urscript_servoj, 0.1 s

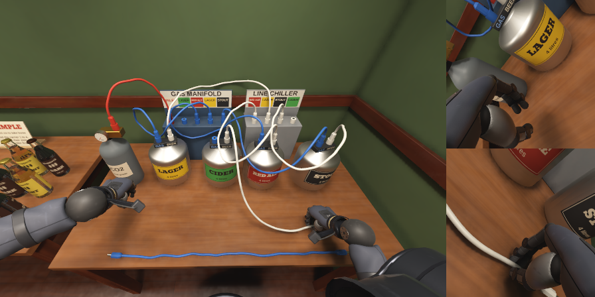R joints -33 13 31 123 29 -61 -13, 305 -430 20, -1 -10 -99, 99 -12 0, 5, tips 16 35 125, 25 54 126, 7 56 125, -10 41 58, -22 40 53. L joints 71 57 -94 120 27 -65 60, 522 219 150, 14 21 -97, -96 28 -8, 23, tips 15 -28 124, 24 -66 125, 7 -66 125, -10 -40 66, -21 -39 60. Torso joints 705. Base. Camera 130 -22 683, 71 -20 -68, -27 -96 0
servoj([-0.5808, 0.2289, 0.5480, 2.1540, 0.5003, -1.0580, -0.2239]) # right
rq_move(242) # right
set_thumb([0.016, 0.035, 0.125]) # right
set_index([0.025, 0.054, 0.126]) # right
set_middle([0.007, 0.056, 0.125]) # right
set_ring([-0.010, 0.041, 0.058]) # right
set_little([-0.022, 0.040, 0.053]) # right
servoj([1.2432, 0.9907, -1.6339, 2.1006, 0.4761, -1.1379, 1.0443]) # left
rq_move(195) # left
set_thumb([0.015, -0.028, 0.124]) # left
set_index([0.024, -0.066, 0.125]) # left
set_middle([0.007, -0.066, 0.125]) # left
set_ring([-0.010, -0.040, 0.066]) # left
set_little([-0.021, -0.039, 0.060]) # left
set_torso([0.705])
set_base([0.000, 0.000, 0.0000])

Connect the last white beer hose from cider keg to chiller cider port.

servoj([-0.5808, 0.2295, 0.5481, 2.1534, 0.5013, -1.0578, -0.2240]) # right
rq_move(194) # right
set_thumb([0.015, 0.027, 0.124]) # right
set_index([0.024, 0.066, 0.125]) # right
set_middle([0.006, 0.067, 0.125]) # right
set_ring([-0.010, 0.040, 0.065]) # right
set_little([-0.021, 0.039, 0.059]) # right
set_thumb([0.015, -0.027, 0.124]) # left
set_index([0.023, -0.066, 0.125]) # left
set_base([0.000, 0.000, 0.0002])
